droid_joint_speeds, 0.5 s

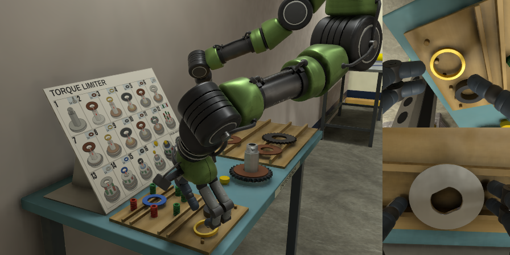R joints -14 29 39 -41 -78 -70, 591 -163 32, 0 0 -100, -11 99 0, 95, tips 0 -57 146, 12 56 146, -12 56 146. L joints 63 -2 83 40 -93 90, 282 467 41, -10 -17 -98, 88 -47 0, 44, tips 0 32 130, 12 -30 130, -12 -30 131. Torso joints 838. Base. Camera 14 1018 392, 46 -85 -28, -88 -47 0

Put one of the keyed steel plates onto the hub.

[0.00, 0.01, -0.02, 0.00, 0.01, 0.01, 0.48, 0.000, 0.048, -0.002, 0.000, -0.039, 0.000, 0.000, -0.038, 0.000, 0.00, 0.00, 0.00, 0.00, 0.00, 0.00, 0.65, 0.000, 0.000, 0.000, 0.000, 0.000, 0.000, 0.000, 0.000, 0.000, 0.000, 0.000, 0.000, 0.000]
